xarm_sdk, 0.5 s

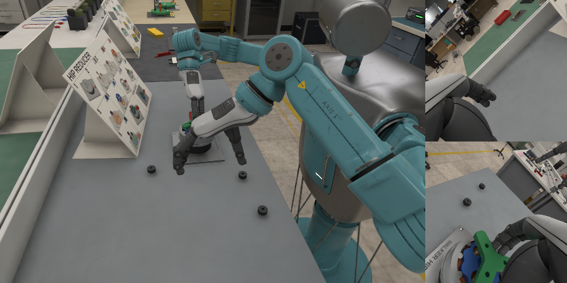R 528 -112 954, 2 1 -100, 0 100 1, 65, tips 15 6 125, 24 86 126, 7 86 126. L 540 232 1061, 1 0 -100, -100 0 -1, 96, tips 15 12 123, 21 -106 124, 4 -106 125. Base. Camera 620 642 1409, -16 -80 -58, -99 17 3
right.set_servo_cartesian([528.3, -112.0, 954.1, 179.5, 1.1, -179.8])
right.set_gripper_position(573)
right.move_thumb(15.2, 6.3, 124.7)
right.move_index(23.6, 85.9, 125.6)
right.move_middle(6.7, 86.1, 125.6)
left.set_servo_cartesian([540.4, 232.3, 1060.9, -179.6, 0.0, -89.9])
left.set_gripper_position(850)
left.move_thumb(15.2, 12.0, 123.1)
left.move_index(21.2, -105.7, 124.2)
left.move_middle(4.1, -106.2, 125.3)
base.move(0.0, 0.0, 0.0)

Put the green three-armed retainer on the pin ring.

right.set_servo_cartesian([528.0, -112.0, 942.3, 179.5, 1.1, -179.8])
right.set_gripper_position(442)
right.move_thumb(16.1, 15.7, 124.7)
right.move_index(23.5, 80.9, 125.6)
right.move_middle(6.4, 80.8, 125.2)
left.set_servo_cartesian([540.3, 232.3, 1060.9, -179.6, 0.0, -89.9])
base.move(0.2, 0.1, 0.0)
